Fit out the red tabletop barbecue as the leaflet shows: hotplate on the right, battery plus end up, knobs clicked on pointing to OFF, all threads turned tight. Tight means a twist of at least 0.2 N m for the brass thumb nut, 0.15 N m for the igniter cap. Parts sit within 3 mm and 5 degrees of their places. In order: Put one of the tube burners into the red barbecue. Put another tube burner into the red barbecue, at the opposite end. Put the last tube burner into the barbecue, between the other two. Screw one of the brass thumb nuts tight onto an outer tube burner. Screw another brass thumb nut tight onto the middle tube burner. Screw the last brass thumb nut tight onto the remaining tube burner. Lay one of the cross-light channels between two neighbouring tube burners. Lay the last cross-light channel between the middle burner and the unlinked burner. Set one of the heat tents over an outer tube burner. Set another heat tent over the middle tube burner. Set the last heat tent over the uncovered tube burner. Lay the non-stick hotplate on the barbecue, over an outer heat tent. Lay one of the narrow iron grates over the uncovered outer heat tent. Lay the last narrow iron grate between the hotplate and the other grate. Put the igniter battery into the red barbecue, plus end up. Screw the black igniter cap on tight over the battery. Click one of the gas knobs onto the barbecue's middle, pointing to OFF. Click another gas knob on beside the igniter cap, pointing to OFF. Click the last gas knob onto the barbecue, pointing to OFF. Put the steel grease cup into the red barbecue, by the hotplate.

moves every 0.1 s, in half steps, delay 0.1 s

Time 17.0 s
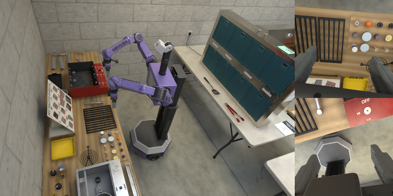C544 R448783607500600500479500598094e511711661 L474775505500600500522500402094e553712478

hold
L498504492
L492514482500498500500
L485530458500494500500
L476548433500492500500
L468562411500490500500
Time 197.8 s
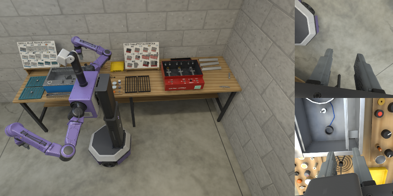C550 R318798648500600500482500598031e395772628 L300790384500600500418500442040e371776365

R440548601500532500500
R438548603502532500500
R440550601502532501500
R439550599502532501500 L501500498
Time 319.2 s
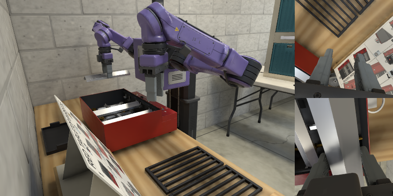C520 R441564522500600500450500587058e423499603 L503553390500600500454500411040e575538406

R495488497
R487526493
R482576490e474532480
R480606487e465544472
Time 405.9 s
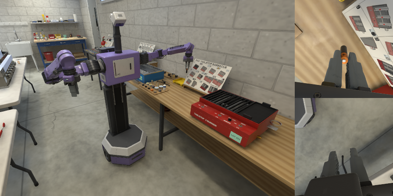C527 R389598460500600500503500400024e331584505 L603614634500600499597500477013e534581677

L565480383499522498500
L567480384499522498500
L570480387499522498500
L573480390501522498500
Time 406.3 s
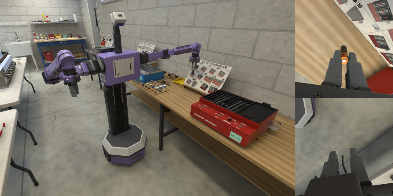C527 R389598460500600500503500400024e331584505 L613610614500600499593500464013e549578662

L575480391501522498500
L575480393501522498500
L568482403499520498500
L557484419499516498500
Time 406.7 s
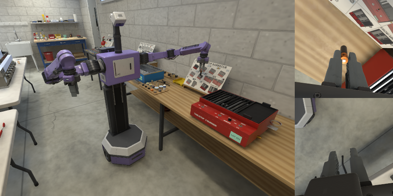C527 R389598460500600500503500400024e331584505 L626607595499600499588501452013e559574640

L539490445499512496500
L525492465
hold
L507496498
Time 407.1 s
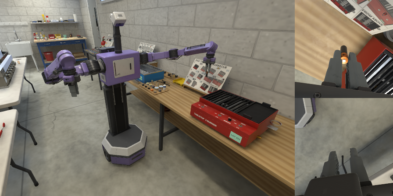C527 R389599460500600500503500400024e331584505 L634605583500600499583500445013e562571622

hold
hold
L500500500
B501500499
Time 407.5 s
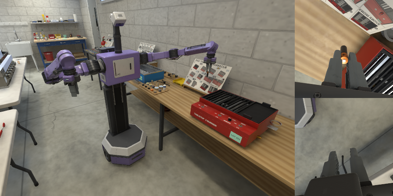C527 R389598460500600500503500400024e331584505 L635605582501600499583499445013e562570620

B507500491
B519500477
L502502494502502501500 B533499459
R500504492 B546498444
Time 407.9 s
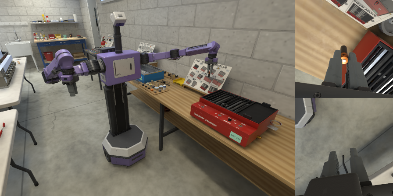C527 R387598459500600499499499400024e331584505 L636604572501600498581498442013e564570615

L503504484 B555497432
R497504495 B561496427
B562496425
L496496499 B560496428
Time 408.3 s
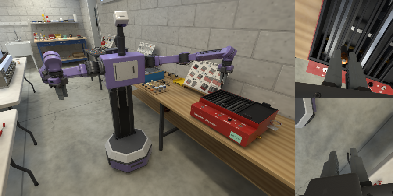C527 R374598450500600500480500402024e327584507 L640605513500600499568500427013e576570573

R498500501 B553497436
B544498447
R499498504 L500498506 B531499463
L501496511 B516499480
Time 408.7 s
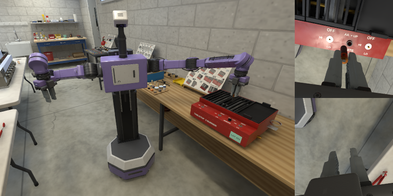C527 R360599444500600500464500407024e324584509 L634605462500600500555500417013e581570528

R502496507
R502496507 L502496513
hold
hold
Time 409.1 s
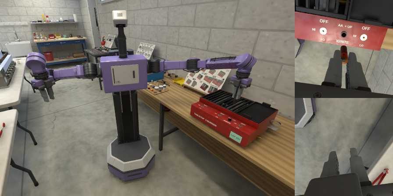C527 R359598445500600500462500407024e324584509 L633605458500600499553499415013e581570520

hold
hold
hold
L499512502
